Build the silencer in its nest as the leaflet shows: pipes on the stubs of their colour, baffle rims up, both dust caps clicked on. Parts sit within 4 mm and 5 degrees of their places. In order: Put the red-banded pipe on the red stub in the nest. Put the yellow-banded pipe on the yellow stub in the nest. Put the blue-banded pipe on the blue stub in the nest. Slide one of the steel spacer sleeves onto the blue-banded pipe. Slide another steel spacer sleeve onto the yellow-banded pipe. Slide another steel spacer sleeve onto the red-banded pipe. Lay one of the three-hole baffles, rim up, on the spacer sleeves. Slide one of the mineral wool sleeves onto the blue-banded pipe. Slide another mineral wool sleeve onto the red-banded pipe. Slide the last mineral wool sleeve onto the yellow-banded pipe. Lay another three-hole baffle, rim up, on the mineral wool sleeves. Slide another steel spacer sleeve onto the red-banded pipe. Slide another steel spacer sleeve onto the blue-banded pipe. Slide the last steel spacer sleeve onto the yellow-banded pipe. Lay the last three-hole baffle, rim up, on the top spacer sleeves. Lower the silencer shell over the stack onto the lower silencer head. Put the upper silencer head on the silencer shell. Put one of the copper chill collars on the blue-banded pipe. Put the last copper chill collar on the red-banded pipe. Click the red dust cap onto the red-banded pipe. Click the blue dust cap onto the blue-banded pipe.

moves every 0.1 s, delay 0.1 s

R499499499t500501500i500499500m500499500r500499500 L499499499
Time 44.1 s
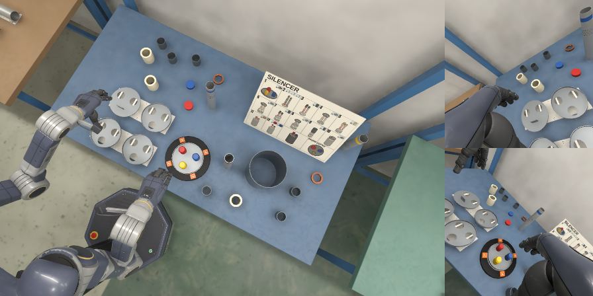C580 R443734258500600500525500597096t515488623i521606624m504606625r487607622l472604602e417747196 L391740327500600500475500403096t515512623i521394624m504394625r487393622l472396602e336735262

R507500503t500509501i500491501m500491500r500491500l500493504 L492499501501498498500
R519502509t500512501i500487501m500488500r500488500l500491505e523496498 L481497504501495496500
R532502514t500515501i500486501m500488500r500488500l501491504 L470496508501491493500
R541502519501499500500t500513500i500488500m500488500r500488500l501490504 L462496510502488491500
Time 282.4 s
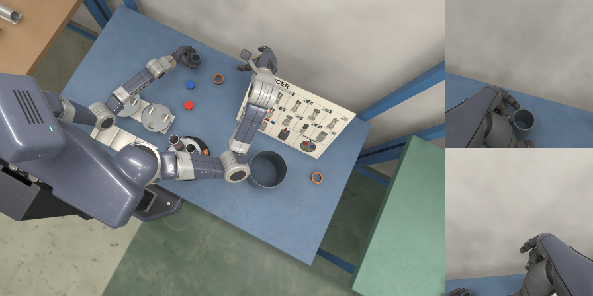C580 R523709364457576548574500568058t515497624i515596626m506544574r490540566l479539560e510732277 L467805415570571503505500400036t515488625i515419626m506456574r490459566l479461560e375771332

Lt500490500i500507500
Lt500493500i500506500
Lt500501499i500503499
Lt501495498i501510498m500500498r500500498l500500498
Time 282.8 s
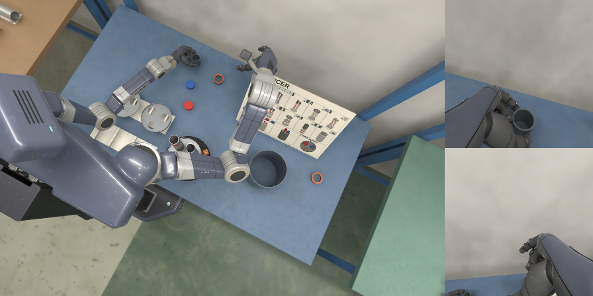C580 R523709364456576548574500568058t515497624i515596626m506544574r490540566l479539560e510732277 L467805415570571503505500400023t515480625i515426626m506456574r490459566l479461560e375771332

Lt501488497i502516496m500500497r500500497l500500497
Lt502483497i502516496m500500497
Lt502482496i502516496m500500497r500500497l501500497
Lm500500497r500500497
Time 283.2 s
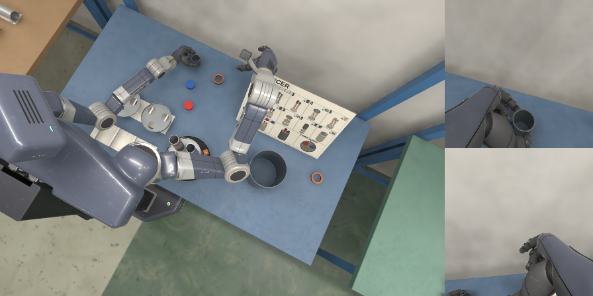C580 R523709364456576548574500568058t515497624i515596626m506544574r490540566l479539560e510732277 L467805415570571503505500400022t515480624i516429625m507456571r490460563l479461557e375771332

Lm500500497l501499498
Lt501483497i501517496m500500497r500500497l500500498
L499492499
L499480499i502517496m500500497r500499497l500500498
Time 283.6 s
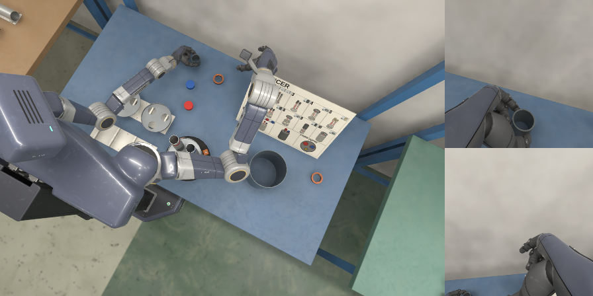C580 R523709364456576548574500568058t515497624i515596626m506544574r490540566l479539560e510732277 L467805415570571503505500400022t515480624i515429625m507456567r490460560l479460554e375771332

L501468495
L504460488m500500497l500499498
L507456482501499500500m500499498r499499498
L508454480501498500500
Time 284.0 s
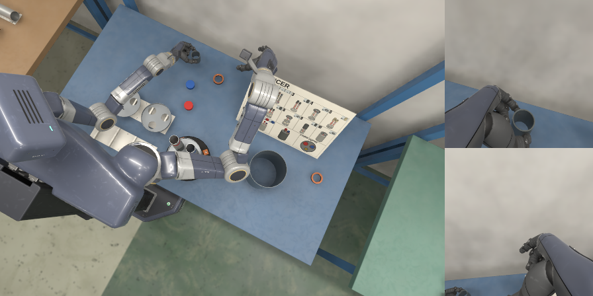C580 R523709364456576548574500568058t515497624i515596626m506544574r490540566l479539560e510732277 L469790411570571504505500400022t514480624i515429625m507456564r490459557l479460552e376771331

L509454479500498500500
L509454479r500499499l500499499
L508454479500499500500
L508454480500498500500
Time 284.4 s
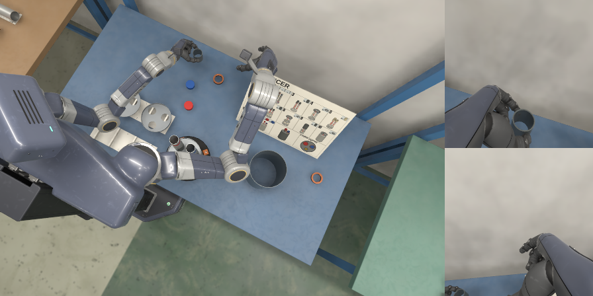C580 R523709364456576548574500568058t515497624i515596626m506544574r490540566l479539560e510732277 L473770402570571506508500400022t514480624i515429625m507455563r490458556l478459551e381769329

L509454479500498500500
L509454479500498500500
L508455480
L507458481500499500500
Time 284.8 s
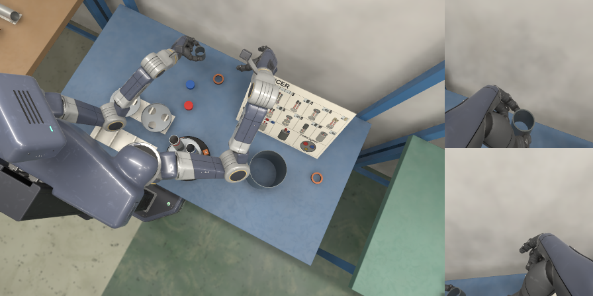C580 R523709364456576548574500568058t515497624i515596626m506544574r490540566l479539560e510732277 L477750393570571508511501401022t514480624i515429625m507455563r490457556l478459551e390764329

L506464484500499500500
L504473488500499499500
L502483492
L500492496500500500500
